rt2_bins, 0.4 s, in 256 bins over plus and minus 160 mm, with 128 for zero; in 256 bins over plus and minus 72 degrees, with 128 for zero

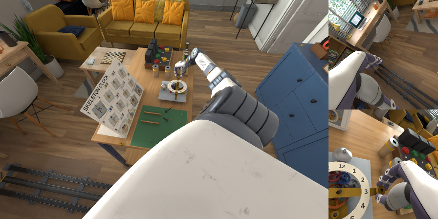R 473 -710 109, 0 0 -100, 100 1 0, 13, tips 15 33 124, 24 60 126, 6 60 126, -10 43 56, -22 42 51. L 540 151 492, 0 0 -100, -100 0 0, 96, tips 15 12 123, 21 -106 124, 4 -106 125, -13 -107 122, -28 -104 102. Base. Head -52 55. Camera 95 -57 737, 36 -45 -82, -78 -62 0

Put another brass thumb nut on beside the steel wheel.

0 129 127 126 128 128 115 255 129 131 127 128 126 127 128 127 127 128 128 128 128 128 128 128 128 128 128 128 128 0 128 128 128 128 128 128 128 128 128 128 128 128 128 128 128 128 128 128 128 128
